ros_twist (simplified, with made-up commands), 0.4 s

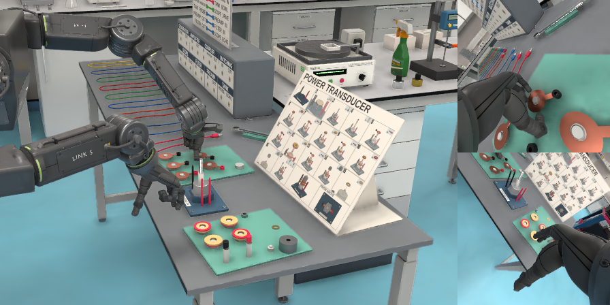R 417 -335 138, -13 -7 -99, 88 46 -15, 81, tips 13 -11 103, 20 89 104, 5 90 105, -8 34 56, -18 32 50. L 575 174 14, 0 0 -100, -20 -98 0, 32, tips 13 -9 91, 13 -69 92, 6 -37 62, -8 -34 55, -18 -33 50. Base. Camera 359 -1416 753, 17 89 -41, 98 -18 2

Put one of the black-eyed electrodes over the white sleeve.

right_twist: {linear: {x: -0.060, y: 0.242, z: -0.107}, angular: {x: 0.17, y: -0.21, z: 0.63}}
right_gripper: {position: 0.081}
right_thumb: {thumb_x: 0.000, thumb_y: 0.000, thumb_z: 0.000}
right_index: {index_x: 0.000, index_y: 0.000, index_z: 0.000}
right_middle: {middle_x: 0.000, middle_y: 0.000, middle_z: 0.000}
right_ring: {ring_x: 0.000, ring_y: 0.000, ring_z: 0.000}
right_little: {little_x: 0.000, little_y: 0.000, little_z: 0.000}
left_twist: {linear: {x: 0.000, y: 0.001, z: 0.000}, angular: {x: 0.00, y: 0.00, z: 0.00}}
left_gripper: {position: 0.032}
left_thumb: {thumb_x: 0.000, thumb_y: 0.000, thumb_z: 0.000}
left_index: {index_x: 0.000, index_y: 0.000, index_z: 0.000}
left_middle: {middle_x: 0.000, middle_y: 0.000, middle_z: 0.000}
left_ring: {ring_x: 0.000, ring_y: 0.000, ring_z: 0.000}
left_little: {little_x: 0.000, little_y: 0.000, little_z: 0.000}
cmd_vel: {linear: {x: 0.000, y: 0.000}, angular: {z: 0.000}}
